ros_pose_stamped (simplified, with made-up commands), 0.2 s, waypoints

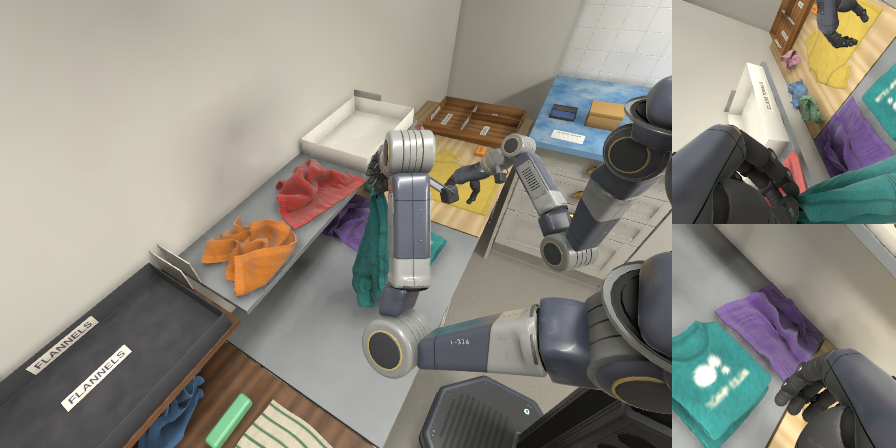R 402 -380 233, 1 0 -100, 99 17 0, 40, tips 15 19 124, 21 74 125, 4 74 125, -13 75 122, -28 77 109. L 509 -15 501, 49 4 -87, -8 100 0, 0, tips 15 -44 122, 21 -57 125, 4 -54 124, -13 -51 122, -27 -53 109. Base. Camera 250 497 978, 43 -56 -71, -84 -54 -8
right_pose: {position: {x: 0.4024, y: -0.3800, z: 0.2330}, orientation: {x: 0.643, y: 0.766, z: 0.000, w: 0.003}}
right_gripper: {position: 0.0403}
right_thumb: {thumb_x: 0.0152, thumb_y: 0.0192, thumb_z: 0.1243}
right_index: {index_x: 0.0208, index_y: 0.0744, index_z: 0.1253}
right_middle: {middle_x: 0.0040, middle_y: 0.0744, middle_z: 0.1255}
right_ring: {ring_x: -0.0127, ring_y: 0.0749, ring_z: 0.1218}
right_little: {little_x: -0.0275, little_y: 0.0768, little_z: 0.1090}
left_pose: {position: {x: 0.5086, y: -0.0154, z: 0.5014}, orientation: {x: -0.039, y: 0.966, z: 0.012, w: 0.257}}
left_gripper: {position: 0.0000}
left_thumb: {thumb_x: 0.0151, thumb_y: -0.0438, thumb_z: 0.1215}
left_index: {index_x: 0.0211, index_y: -0.0568, index_z: 0.1250}
left_middle: {middle_x: 0.0038, middle_y: -0.0543, middle_z: 0.1237}
left_ring: {ring_x: -0.0128, ring_y: -0.0515, ring_z: 0.1221}
left_little: {little_x: -0.0274, little_y: -0.0535, little_z: 0.1090}
base: {forward: 0.0000, left: 0.0000, turn_left: 0.000}

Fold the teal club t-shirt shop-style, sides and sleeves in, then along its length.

right_gripper: {position: 0.0402}
right_thumb: {thumb_x: 0.0154, thumb_y: 0.0189, thumb_z: 0.1243}
right_index: {index_x: 0.0207, index_y: 0.0745, index_z: 0.1253}
right_middle: {middle_x: 0.0040, middle_y: 0.0736, middle_z: 0.1255}
right_ring: {ring_x: -0.0127, ring_y: 0.0756, ring_z: 0.1217}
right_little: {little_x: -0.0275, little_y: 0.0767, little_z: 0.1090}
left_pose: {position: {x: 0.5097, y: -0.0371, z: 0.5029}, orientation: {x: -0.038, y: 0.964, z: 0.010, w: 0.263}}
left_thumb: {thumb_x: 0.0168, thumb_y: -0.0517, thumb_z: 0.1183}
left_index: {index_x: 0.0204, index_y: -0.0480, index_z: 0.1217}
left_middle: {middle_x: 0.0040, middle_y: -0.0536, middle_z: 0.1231}
left_ring: {ring_x: -0.0128, ring_y: -0.0513, ring_z: 0.1220}
left_little: {little_x: -0.0273, little_y: -0.0534, little_z: 0.1090}
base: {forward: 0.0000, left: -0.0001, turn_left: 0.000}
